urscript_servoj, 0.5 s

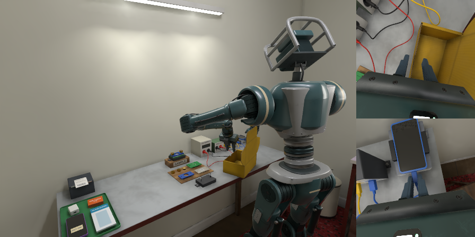R joints 60 23 -75 40 -113 42 4, 679 -240 45, 47 11 -87, 26 -97 1, 12. L joints 62 50 -90 122 -124 60 20, 381 111 122, 21 -31 -93, -83 -55 0, 35. Torso joints 494. Base. Camera -684 793 629, 93 -29 -23, -30 -95 -4
servoj([1.0550, 0.3950, -1.3144, 0.7025, -1.9649, 0.7381, 0.0662]) # right
rq_move(228) # right
servoj([1.0824, 0.8750, -1.5755, 2.1230, -2.1701, 1.0520, 0.3429]) # left
rq_move(175) # left
set_torso([0.494])
set_base([0.000, 0.000, 0.0000])

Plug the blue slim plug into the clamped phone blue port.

servoj([1.0491, 0.4055, -1.3176, 0.7223, -1.9734, 0.7339, 0.0801]) # right
rq_move(202) # right
servoj([1.0350, 0.8552, -1.5928, 2.0768, -2.2233, 1.0116, 0.3397]) # left
rq_move(210) # left
